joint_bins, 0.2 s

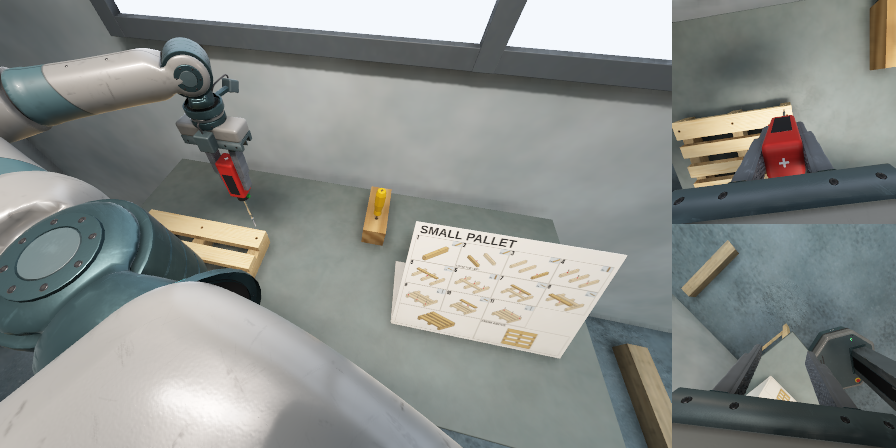R joints 119 89 -107 116 -84 100 -38, 418 -541 343, 0 0 -100, -91 40 0, 73. L joints 95 101 -93 133 91 -92 56, 329 514 276, 0 0 -100, 41 -91 0, 42. Torso joints 773. Base. Head 37 54. Camera 111 45 729, 47 36 -81, 61 -80 0

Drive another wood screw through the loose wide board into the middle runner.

128 128 128 128 128 128 128 145 126 148 131 117 127 127 97 63 128 128 128 128 128 128
